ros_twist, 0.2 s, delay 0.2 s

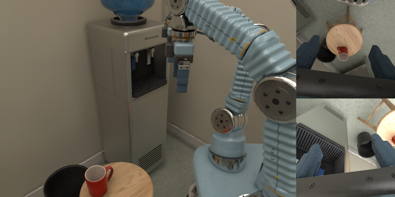R 313 -346 887, 5 0 -100, 0 100 0, 94. L 310 -39 912, 0 0 -100, 0 100 0, 94. Camera 398 549 1187, 1 -87 -50, -100 -1 0

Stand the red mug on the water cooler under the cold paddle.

right_twist: {linear: {x: 0.168, y: 0.070, z: -0.157}, angular: {x: -0.02, y: -0.21, z: -0.04}}
right_gripper: {position: 0.094}
left_twist: {linear: {x: 0.000, y: 0.000, z: 0.000}, angular: {x: 0.00, y: 0.00, z: 0.00}}
left_gripper: {position: 0.094}
